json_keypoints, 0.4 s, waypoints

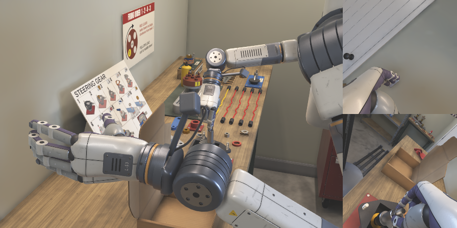R 487 -242 158, -1 0 -100, -24 97 0, 2, tips 15 35 124, 16 58 125, 7 45 62, -10 42 56, -22 42 51. L 400 466 458, 91 -40 3, -40 -91 -9, 96, tips 15 12 123, 21 -106 124, 4 -106 125, -13 -107 122, -28 -104 102. Base. Camera -20 886 725, 46 -79 -39, -86 -51 2
{"right": {"points": [487.9, -242.3, 278.1, 489.7, -253.0, 158.1, 484.5, -231.6, 158.1], "thumb": [15.4, 34.8, 123.9], "index": [15.8, 58.4, 125.0], "middle": [6.7, 45.1, 62.3], "ring": [-10.1, 42.3, 55.9], "little": [-21.8, 41.7, 50.9]}, "left": {"points": [290.4, 514.7, 454.5, 377.0, 413.4, 452.7, 423.3, 519.3, 463.0], "thumb": [15.0, 12.0, 123.1], "index": [21.1, -105.6, 124.2], "middle": [4.0, -106.2, 125.3], "ring": [-12.6, -106.9, 121.5], "little": [-28.2, -104.4, 102.2]}, "base": [0.0, 0.0, 0.000]}

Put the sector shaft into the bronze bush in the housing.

{"right": {"points": [489.1, -240.9, 276.5, 491.6, -250.9, 156.6, 486.7, -231.5, 156.5], "thumb": [18.3, 61.5, 112.4], "index": [20.9, 34.1, 113.5], "middle": [6.7, 45.1, 62.2], "ring": [-10.6, 41.9, 56.1], "little": [-21.1, 40.9, 51.7]}, "left": {"points": [289.8, 515.0, 454.5, 376.5, 413.7, 452.8, 422.8, 519.6, 463.1]}, "base": [-0.3, 0.0, 0.000]}
